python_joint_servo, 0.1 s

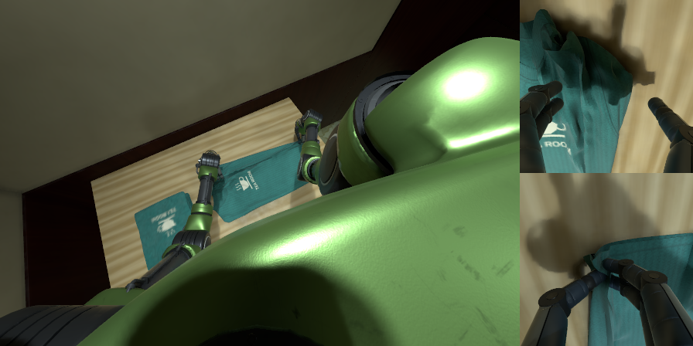R joints 44 17 60 20 -57 132, 442 -549 42, -22 1 -97, -97 6 22, 0, tips 0 -8 144, 12 4 146, -12 5 146. L joints -32 11 72 -19 -46 -149, 532 -25 71, 1 0 -100, 99 -17 1, 105, tips 0 62 145, 12 -61 146, -12 -61 146. Torso joints 795. Base. Camera 82 -32 975, 31 -19 -93, -52 -85 0
right.servo_j([0.760, 0.297, 1.048, 0.353, -0.998, 2.302])
right.gripper.move(0.000)
right.move_thumb(0.000, -0.008, 0.144)
right.move_index(0.012, 0.004, 0.146)
right.move_middle(-0.012, 0.005, 0.146)
left.servo_j([-0.550, 0.194, 1.248, -0.339, -0.801, -2.607])
left.gripper.move(0.105)
left.move_thumb(0.000, 0.062, 0.145)
left.move_index(0.012, -0.061, 0.146)
left.move_middle(-0.012, -0.061, 0.146)
torso.move(0.795)
base.move(0.000, 0.000, 0.000)

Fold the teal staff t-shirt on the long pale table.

right.move_thumb(0.000, 0.018, 0.127)
right.move_index(0.012, -0.016, 0.134)
right.move_middle(-0.012, -0.016, 0.134)
left.servo_j([-0.594, 0.195, 1.254, -0.395, -0.836, -2.511])
left.gripper.move(0.106)
left.move_index(0.012, -0.062, 0.146)
